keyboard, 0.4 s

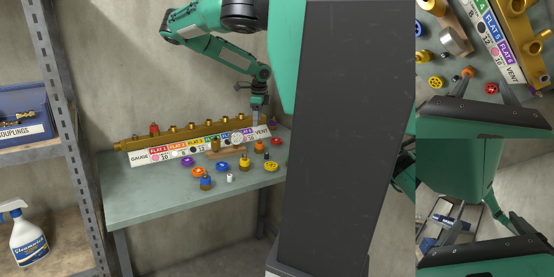R 326 277 665, -75 -60 28, 58 -41 70, 110. L 200 488 1137, 0 100 -1, 34 1 94, 70. Base. Camera 609, -1 45 89, 100 2 0

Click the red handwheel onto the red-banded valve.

L> d72 f47 w9 q3
